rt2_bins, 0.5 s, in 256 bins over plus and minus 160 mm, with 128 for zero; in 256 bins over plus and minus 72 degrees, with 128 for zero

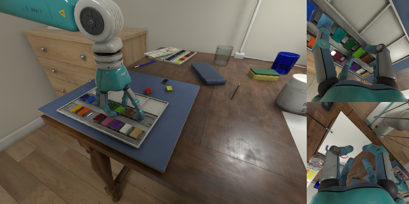R 336 -271 209, 1 1 -100, 0 100 1, 34, tips 0 -24 123, 24 0 123, 0 24 123, -24 0 123. L 360 269 29, 0 0 -100, 100 4 0, 31, tips 0 22 123, 78 0 120, 0 -22 123, -75 0 122. Base. Head 29 37. Camera 153 42 267, 70 39 -60, 48 -87 0

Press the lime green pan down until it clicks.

0 128 128 128 128 128 128 187 128 128 128 128 128 128 128 128 128 128 128 128 146 128 141 128 128 128 190 128 128 128 138 128 123 128 127 128 118 128 123 128 128 128 128 128
